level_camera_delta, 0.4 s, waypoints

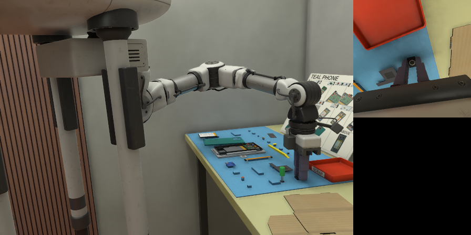R 326 330 726, 0 100 1, 2 1 -100, 18. Base. Camera 346, -1 20 98, 100 6 0

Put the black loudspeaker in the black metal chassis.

R477471533500499500496
